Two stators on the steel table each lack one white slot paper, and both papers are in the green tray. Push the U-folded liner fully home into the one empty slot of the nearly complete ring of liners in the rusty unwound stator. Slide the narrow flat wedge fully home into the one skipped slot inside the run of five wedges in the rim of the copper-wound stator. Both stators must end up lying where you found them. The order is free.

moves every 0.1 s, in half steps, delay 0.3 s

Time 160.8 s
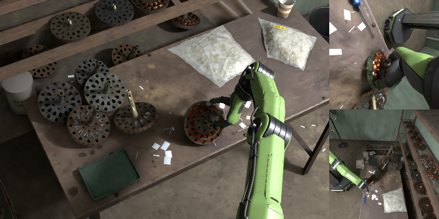C554 R548835489418553523519563425035t519512624i516581625m506543574r490540566e574769427

R494500497t502499501
R493500496499496499500t502499501
R493498496499494499500t502499501
R494496494499494501500t502499500
R497496494t501500500i500499500
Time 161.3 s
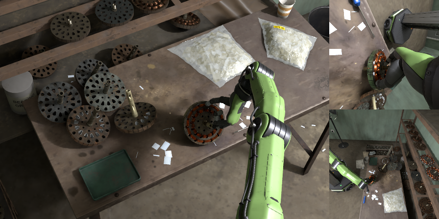C554 R547835489418553523519563425036t517512624i515582625m506543574r490540566e574769427

R500494494497496503500t499505500i501494500m500500499r500500499
R503490491497494503500t498509499i501491499m500500497r500500497
R504488490497494503500
R504488490496494504500t499497500i500504500m500500501r500500501
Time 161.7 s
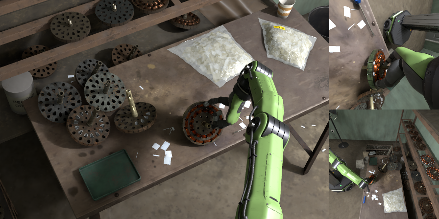C554 R546834488417552520522563425036t517511625i515582625m506543574r490540566e574768427

R505490491499496504500i499507501
R504492496
R500496497499498501500
hold
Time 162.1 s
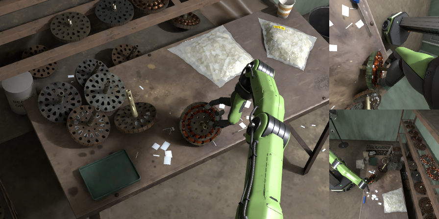C554 R547832486415551516523562425026t515518624i516575625m506543572r490540564e574768427

R499500499500500500500
hold
hold
hold
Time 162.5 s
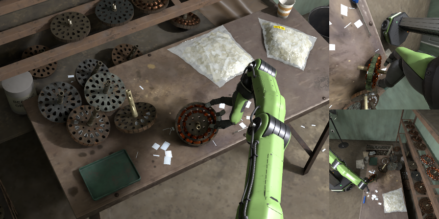C554 R548831485414550514523561425034t515513625i515581625m506543574r490540566e574769427

hold
hold
hold
hold
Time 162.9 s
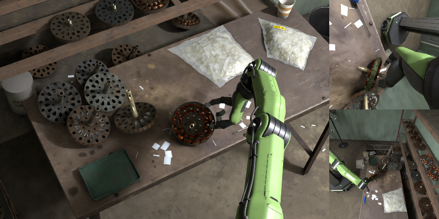C554 R548831485414550514523561425034t515513625i515581625m506543574r490540566e574769427

hold
hold
hold
hold
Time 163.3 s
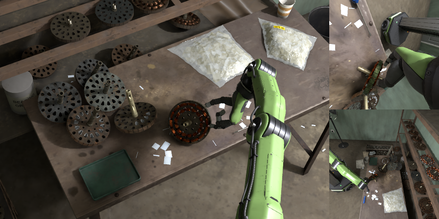C554 R548831485414550514523561425034t515513625i515581625m506543574r490540566e574769427

hold
hold
hold
hold
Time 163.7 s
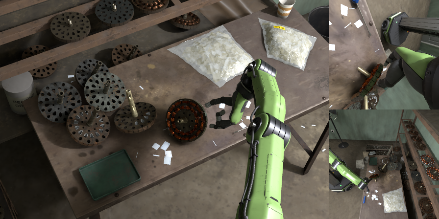C554 R548831485414550514523561425034t515513625i515581625m506543574r490540566e574769427

hold
hold
hold
hold
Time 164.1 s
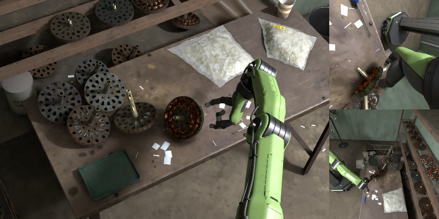C554 R548831485414550514523561425034t515513625i515581625m506543574r490540566e574769427

hold
hold
hold
hold
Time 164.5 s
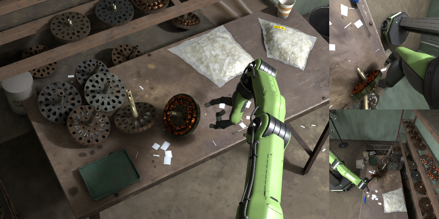C554 R548831485414550514523561425034t515513625i515581625m506543574r490540566e574769427

hold
hold
hold
hold
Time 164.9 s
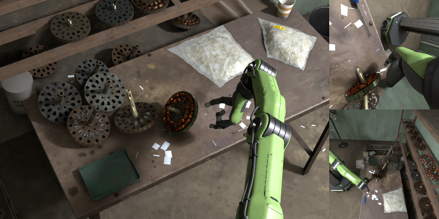C554 R548831485414550514523561425034t515513625i515581625m506543574r490540566e574769427

hold
hold
hold
hold
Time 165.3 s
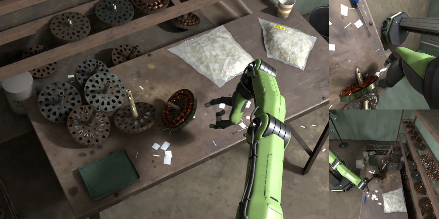C554 R548831485414550514523561425034t515513625i515581625m506543574r490540566e574769427

hold
hold
hold
hold
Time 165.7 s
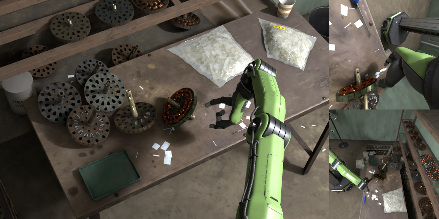C554 R548831485414550514523561425034t515513625i515581625m506543574r490540566e574769427

hold
hold
hold
hold
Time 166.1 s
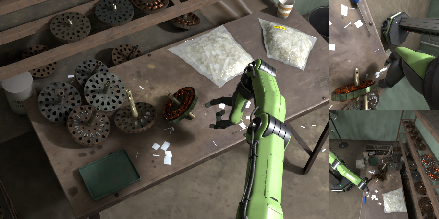C554 R548831485414550514523561425034t515513625i515581625m506543574r490540566e574769427

hold
hold
hold
hold
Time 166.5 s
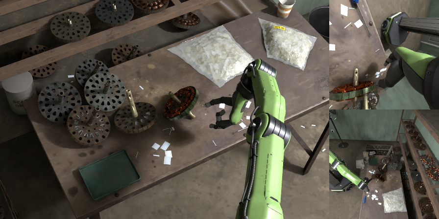C554 R548831485414550514523561425034t515513625i515581625m506543574r490540566e574769427

hold
hold
hold
hold
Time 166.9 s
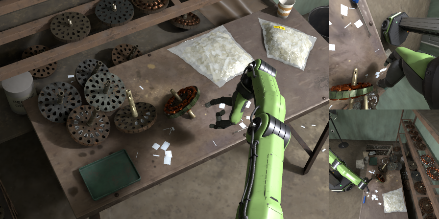C554 R548831485414550514523561425034t515513625i515581625m506543574r490540566e574769427

hold
hold
hold
hold
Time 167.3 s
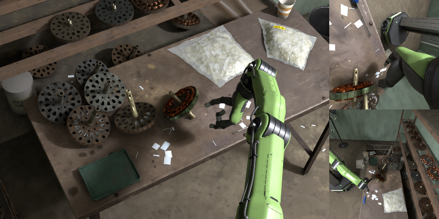C554 R548831485414550514523561425034t515513625i515581625m506543574r490540566e574769427

hold
hold
hold
hold
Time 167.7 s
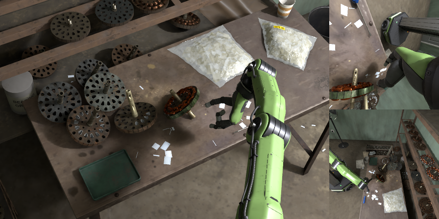C554 R548831485414550514523561425034t515513625i515581625m506543574r490540566e574769427

hold
R494496503497508500500t500503500i500498500
R489492509493516502500t500507500i500495500
R483490512487526502500i500495500
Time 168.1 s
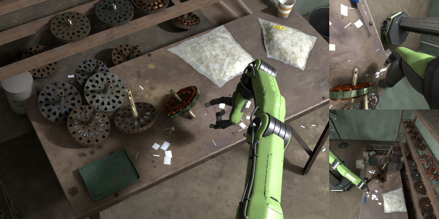C554 R548831485414550514523561425034t515513625i515581625m506543574r490540566e574769427

R481488515484530502500t500505500i500495500
R479488516484532502500
R479486516483532503500t500510498i501489498m500500498r500500498
R481486515480532503500t500502499i500496499m500500501r500499500
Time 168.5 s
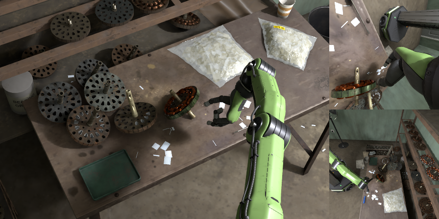C554 R546830487416550521514558420027t515518625i515577626m506543574r490540566e574769427

R482486513480532503500t500508498i501491498m500500499r500500499
R482486513480530503500t499496501i499504501m500500501r500500501
R482488513480530503500t500496501
R480488512479530505500
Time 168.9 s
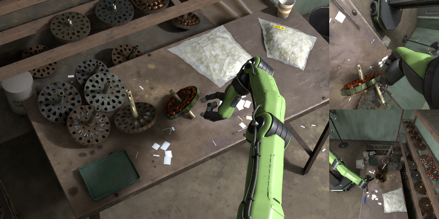C554 R541827491422553534494547412016t515526624i516569624m506543573r490540565e574768427

R482486510479530505500
R485486510479528505500t500499500
R485486510479528505500
R485486510477528503500
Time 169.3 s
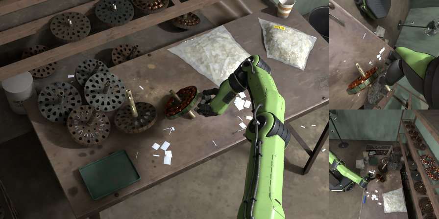C554 R538825494429557542473533410020t515522624i515572625m506543574r490540566e574768427

R485486510476528505500
R485486510476528505500
R486488509476528505500
R486486509476526505500
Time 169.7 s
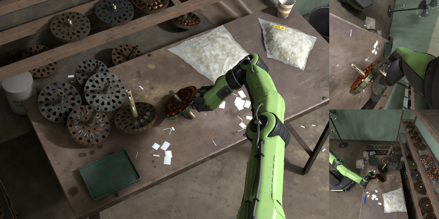C554 R535822496437562547453518413021t515522624i515572625m506543574r490540566e574768427

R486486509476526505500
R486488509476526505500
R486488509475526506500
R487488507475526506500
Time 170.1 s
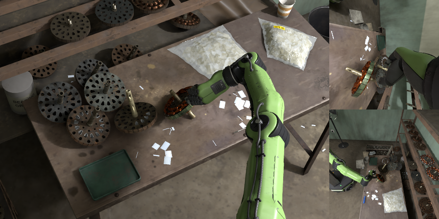C554 R532820498444569547436501423021t515522624i515572625m506543574r490540566e574768428

R487488507475526506500
R489490509475526503500
R489490509475524503500
R489490509475524506500
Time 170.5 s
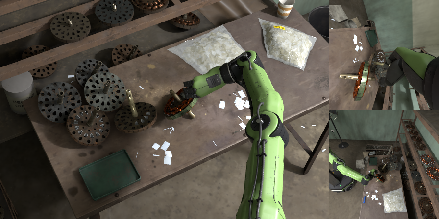C554 R530818500451575544423486438021t515522624i515572625m506543574r490540566e573768428

R490490507475526506500
R492492509473526505500
R492492509475526503500
R492492509475526503500
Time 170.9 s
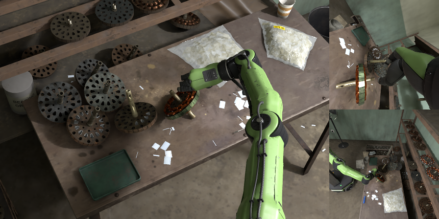C554 R527816502456581538414473457021t515522624i515572625m506543574r490540566e573767428

R492494509475526503500
R493496510475526503500
R493498510475526503500
R495498511475526503500
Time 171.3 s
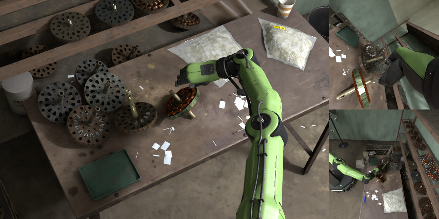C554 R526814503460587529409464480021t515522624i515572625m506543574r490540566e573767428

R495500511476526502500
R496502510476526502500
R496502510476526502500
R497504511477528501500
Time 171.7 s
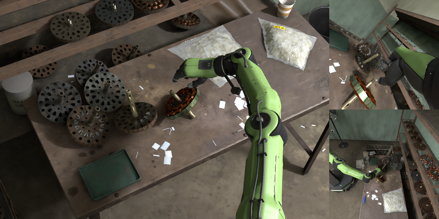C554 R524814505462591520408461505021t515522624i515572625m506543574r490540566e572766428

R499506513477528501500
R499510513477530501500
R499512513479530499500
R500514511479530499500
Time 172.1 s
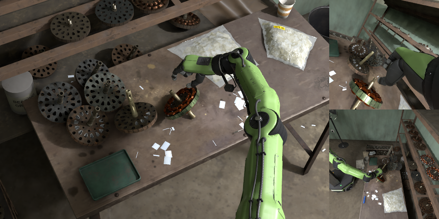C554 R524815507464593510412463529021t515522624i515572625m506543574r490540566e572765428

R500514511479530499500
R499516510479530499500
R499518510480530498500
R502520510480530498500
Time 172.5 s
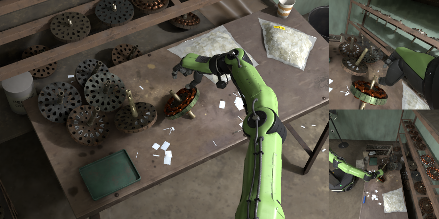C554 R524817509466594502421470553021t515522624i515572625m506543574r490540566e571764428

R502522507480530498500
R500524506482530499500
R497524506482532499500
R497524506482532502500
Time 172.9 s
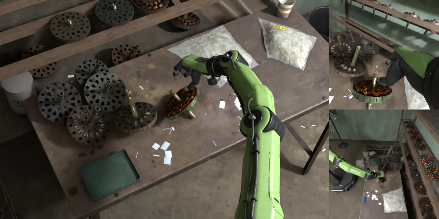C554 R524821511467594495434481573021t515522624i515572625m506543574r490540566e569763429

R496522502482532502500
R494522500482530505500
R492520500483530506500
R490514499485528507500
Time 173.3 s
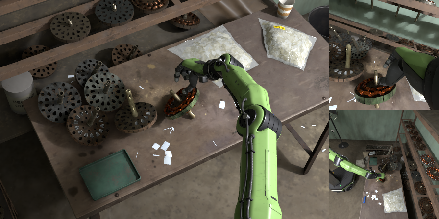C554 R523826512465593490453492588021t515522624i515572625m506543574r490540566e567762429

R490510499485524507500
R490506499489518506500
R493502499493512504500
hold
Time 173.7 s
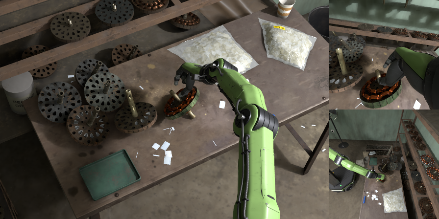C554 R522830512458590486473503596021t515522624i515572625m506543574r490540566e565761429

R499500499499502501500
hold
hold
hold
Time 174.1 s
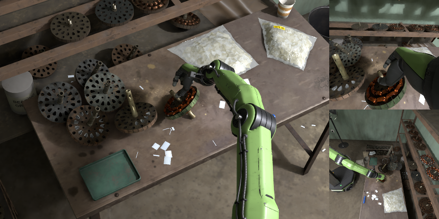C554 R520831512454587485482508598021t515522624i515572625m506543574r490540566e564761429

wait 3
R500498500
Rt500503500i500497500
R497504497t500505500i500495500
R493510496503500500500i500495500
R491512495t500504500i500495500
R490512496503500500500t500504500i500495500
R493512496503500500500t500501500i500498500
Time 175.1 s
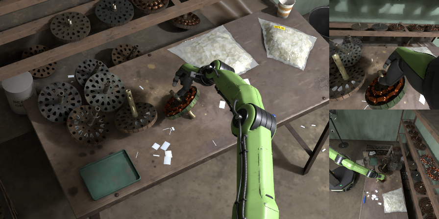C554 R520831511454587485482508598018t515524624i515570625m506543574r490540566e564761429

R493510496503500500500t500505499i501494499r500500499
Rt500501500i500499500r500500501
R499500499501500501500t500503499i500495499r500500499
Rt500508498i501490497m500500497r500500498
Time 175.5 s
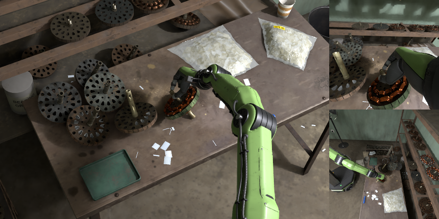C554 R518834510454588487483506598011t515528624i515565626m506543574r490540566e564761429

R500500500t500499500i500501500m500500501r500500501
Rt499497501m500500501r500500501
Ri499504501
hold
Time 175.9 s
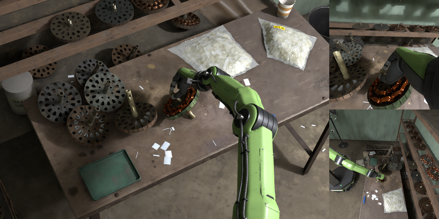C554 R517835510453588488483505598005t516532623i516561625m506543573r490540565e565761429

hold
hold
Ri500499500
hold
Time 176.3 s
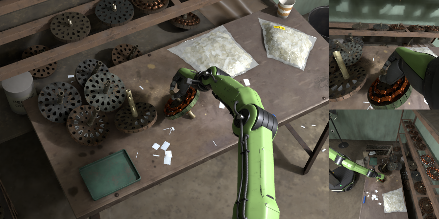C554 R517835510453588488483504598009t515529624i515564626m506543574r490540566e565761429

hold
R499500499499498499500t500501500
R497500494498496496500
R494500489497492494500
R493498485497488494500
R491498483497484494500
R491498480496482493500
R491498480496480493500
